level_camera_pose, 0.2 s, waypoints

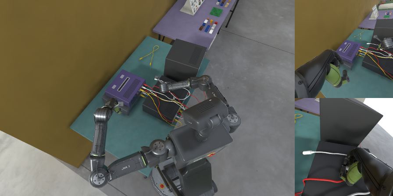R 161 1270 849, -16 96 22, 80 -1 60, 0, tips 17 35 106, 19 57 107, 6 43 74, -10 40 66, -21 39 59. L -172 973 508, 39 91 15, 36 0 -93, 11, tips 18 -29 106, 17 -65 107, 6 -43 74, -10 -40 66, -21 -39 60. Base. Camera 1391, 0 86 51, 100 0 0
R540818462484596522580499560000t500500500i500500500m500500500r500500500l500500500 L457743377539591515536500407011t500500500i500500500m500500500r500500500l500500500 B500500500

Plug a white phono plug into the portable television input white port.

R540819462484596522580499560001t500501501i499502501m500500501r500500501l500500501 Lr500500499
